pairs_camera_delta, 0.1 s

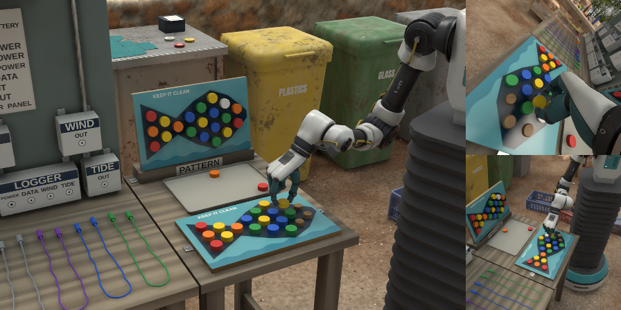R 134 124 1554, -2 90 44, -89 18 -42, 16, tips 15 24 124, 15 65 125, 6 45 63, -10 42 56, -22 42 51. Base. Camera 850, 1 -90 -44

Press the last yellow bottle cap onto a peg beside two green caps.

position x=+33 y=+19 z=-27 rotation rx=+0.0 ry=+0.0 rz=-0.2 grip=-15 thumb thumb_x=+0 thumb_y=+9 thumb_z=-2 index index_x=+1 index_y=-8 index_z=-2 middle middle_x=+0 middle_y=+0 middle_z=+0 ring ring_x=+0 ring_y=+2 ring_z=-1 little little_x=+0 little_y=+0 little_z=+0 | base forward=+0 left=+0 turn_left=+0.0
